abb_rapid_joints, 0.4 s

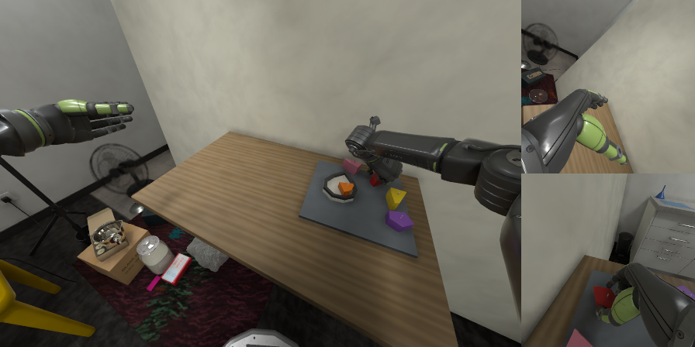R joints 102 32 -120 65 -111 95 -20, 607 -413 45, 42 -23 -88, -49 -87 0, 27, tips 15 18 124, 15 76 126, 6 44 74, -10 40 66, -21 39 59. L joints 27 64 17 126 65 -68 118, 467 315 328, 66 -74 -9, -71 -66 23, 96, tips 15 12 123, 21 -106 124, 4 -106 125, -13 -107 122, -28 -104 102. Torso joints 296. Base. Camera 95 -7 456, 77 5 -63, 6 -100 -1
T_ROB_R: MoveAbsJ [102.2,32.5,-120.0,65.4,-111.3,95.1,-19.8], vmax, fine, tool0;
T_ROB_R: g_MoveTo 26.6;
T_ROB_R: Set_thumb [15.3,18.2,124.5];
T_ROB_R: Set_index [15.0,75.6,125.7];
T_ROB_R: Set_middle [6.1,43.9,73.8];
T_ROB_R: Set_ring [-9.8,39.9,65.8];
T_ROB_R: Set_little [-21.4,38.8,59.4];
T_ROB_L: MoveAbsJ [26.7,63.7,17.4,126.0,65.0,-68.3,117.9], vmax, fine, tool0;
T_ROB_L: g_MoveTo 96.0;
T_ROB_L: Set_thumb [15.0,12.0,123.1];
T_ROB_L: Set_index [21.1,-105.6,124.2];
T_ROB_L: Set_middle [4.0,-106.2,125.3];
T_ROB_L: Set_ring [-12.6,-106.9,121.5];
T_ROB_L: Set_little [-28.1,-104.4,102.2];
Set_torso [295.5];
Set_base [0.0,0.0,0.0];

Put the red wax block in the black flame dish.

T_ROB_R: MoveAbsJ [102.0,32.4,-120.0,65.4,-111.3,95.0,-19.6], vmax, fine, tool0;
T_ROB_R: g_MoveTo 7.0;
T_ROB_R: Set_thumb [15.4,23.4,124.5];
T_ROB_R: Set_index [15.5,67.1,125.3];
T_ROB_R: Set_middle [6.1,44.0,73.7];
T_ROB_R: Set_ring [-9.8,39.9,65.5];
T_ROB_R: Set_little [-21.1,38.6,59.7];
T_ROB_L: MoveAbsJ [26.6,63.7,17.4,126.0,65.0,-68.3,117.9], vmax, fine, tool0;
Set_base [-0.1,0.2,0.0];
